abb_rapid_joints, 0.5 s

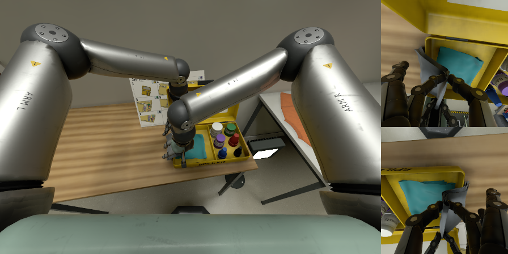R joints 106 4 -111 118 -67 -10 103, 415 41 103, 24 7 -97, -17 98 3, 0, tips 0 -10 146, 23 86 142, 0 9 148, -23 77 145. L joints 108 10 -120 87 -66 27 -95, 527 48 117, -15 -1 -99, 16 -99 -2, 0, tips 0 14 144, 23 -77 146, 0 -4 146, -23 -89 140. Torso joints 772. Base. Head 0 52. Camera 131 1 642, 61 0 -79, 0 -100 0
T_ROB_R: MoveAbsJ [105.8,3.8,-110.9,118.3,-66.7,-9.7,103.1], vmax, fine, tool0;
T_ROB_R: g_MoveTo 0.5;
T_ROB_R: Set_thumb [0.0,-9.6,145.9];
T_ROB_R: Set_index [23.0,86.2,141.7];
T_ROB_R: Set_middle [0.0,8.5,147.7];
T_ROB_R: Set_ring [-23.0,77.4,145.1];
T_ROB_L: MoveAbsJ [107.7,10.0,-119.9,86.6,-66.2,27.0,-95.1], vmax, fine, tool0;
T_ROB_L: g_MoveTo 0.2;
T_ROB_L: Set_thumb [0.0,14.0,144.3];
T_ROB_L: Set_index [23.0,-77.1,145.5];
T_ROB_L: Set_middle [0.0,-3.9,146.2];
T_ROB_L: Set_ring [-23.0,-88.8,140.2];
Set_torso [772.2];
Set_base [0.0,0.0,0.0];
Set_head [0.1,51.9];

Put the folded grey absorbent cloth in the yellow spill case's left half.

T_ROB_R: MoveAbsJ [103.1,13.0,-116.5,121.5,-63.1,-15.5,96.1], vmax, fine, tool0;
T_ROB_R: g_MoveTo 0.0;
T_ROB_R: Set_thumb [0.0,6.9,138.0];
T_ROB_R: Set_index [23.0,86.4,141.6];
T_ROB_R: Set_middle [0.0,-15.2,135.7];
T_ROB_R: Set_ring [-23.0,77.9,145.0];
T_ROB_L: MoveAbsJ [102.4,-1.2,-121.1,73.5,-64.7,28.2,-95.2], vmax, fine, tool0;
T_ROB_L: g_MoveTo 0.0;
T_ROB_L: Set_thumb [0.0,2.5,139.7];
T_ROB_L: Set_index [23.0,-77.1,145.6];
T_ROB_L: Set_middle [0.0,14.4,136.8];
T_ROB_L: Set_ring [-23.0,-88.5,140.0];
